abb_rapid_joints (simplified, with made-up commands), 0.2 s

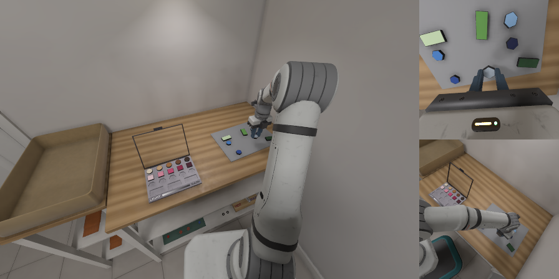R joints 18 29 96 0 54 -31, 586 -165 869, 1 0 -100, 23 -97 0, 26. Torso joints 372. Base. Camera 6 142 1408, 72 -7 -69, -9 -100 0
MoveAbsJ [17.5,28.7,96.5,0.4,54.4,-31.3], v10, fine, tool0;
g_MoveTo 26.3;
Set_torso [371.8];
Set_base [0.0,0.0,0.0];

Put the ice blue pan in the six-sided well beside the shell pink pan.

MoveAbsJ [12.5,24.0,103.6,0.4,51.9,-24.3], v300, fine, tool0;
g_MoveTo 21.5;
